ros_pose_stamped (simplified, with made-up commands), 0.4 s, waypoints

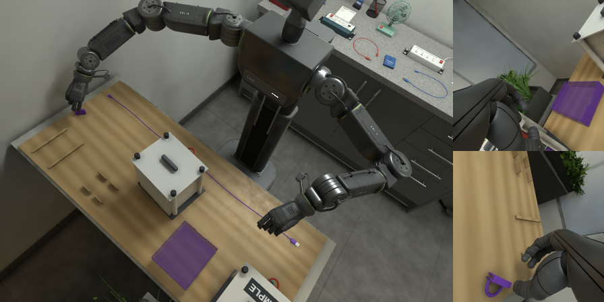R 578 -559 82, 20 -33 -92, 83 56 -2, 27, tips 12 20 105, 20 60 105, 5 59 105, -9 34 56, -18 33 50. L 543 301 251, 34 -8 -94, -83 44 -34, 15, tips 14 -19 90, 14 -59 92, 6 -36 62, -8 -34 55, -18 -32 50. Base. Camera 845 261 1010, -47 -22 -85, -62 77 14
right_pose: {position: {x: 0.5784, y: -0.5589, z: 0.0817}, orientation: {x: 0.458, y: 0.867, z: -0.101, w: 0.168}}
right_gripper: {position: 0.0270}
right_thumb: {thumb_x: 0.0123, thumb_y: 0.0202, thumb_z: 0.1048}
right_index: {index_x: 0.0199, index_y: 0.0604, index_z: 0.1053}
right_middle: {middle_x: 0.0052, middle_y: 0.0592, middle_z: 0.1055}
right_ring: {ring_x: -0.0086, ring_y: 0.0339, ring_z: 0.0557}
right_little: {little_x: -0.0183, little_y: 0.0331, little_z: 0.0504}
left_pose: {position: {x: 0.5426, y: 0.3013, z: 0.2510}, orientation: {x: -0.514, y: 0.839, z: -0.127, w: 0.127}}
left_gripper: {position: 0.0155}
left_thumb: {thumb_x: 0.0138, thumb_y: -0.0195, thumb_z: 0.0900}
left_index: {index_x: 0.0143, index_y: -0.0590, index_z: 0.0916}
left_middle: {middle_x: 0.0055, middle_y: -0.0361, middle_z: 0.0621}
left_ring: {ring_x: -0.0085, ring_y: -0.0340, ring_z: 0.0552}
left_little: {little_x: -0.0183, little_y: -0.0324, little_z: 0.0496}
base: {forward: 0.0000, left: 0.0000, turn_left: 0.000}

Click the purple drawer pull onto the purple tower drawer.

right_pose: {position: {x: 0.5801, y: -0.5723, z: 0.0790}, orientation: {x: 0.446, y: 0.873, z: -0.111, w: 0.165}}
right_gripper: {position: 0.0229}
right_thumb: {thumb_x: 0.0123, thumb_y: 0.0216, thumb_z: 0.1048}
right_index: {index_x: 0.0199, index_y: 0.0569, index_z: 0.1053}
right_middle: {middle_x: 0.0052, middle_y: 0.0573, middle_z: 0.1054}
right_ring: {ring_x: -0.0087, ring_y: 0.0340, ring_z: 0.0556}
right_little: {little_x: -0.0179, little_y: 0.0325, little_z: 0.0507}
left_pose: {position: {x: 0.5425, y: 0.3017, z: 0.2510}, orientation: {x: -0.514, y: 0.839, z: -0.127, w: 0.127}}
left_gripper: {position: 0.0157}
left_thumb: {thumb_x: 0.0138, thumb_y: -0.0194, thumb_z: 0.0899}
left_index: {index_x: 0.0143, index_y: -0.0597, index_z: 0.0914}
left_middle: {middle_x: 0.0055, middle_y: -0.0363, middle_z: 0.0617}
left_ring: {ring_x: -0.0085, ring_y: -0.0340, ring_z: 0.0554}
left_little: {little_x: -0.0181, little_y: -0.0324, little_z: 0.0496}
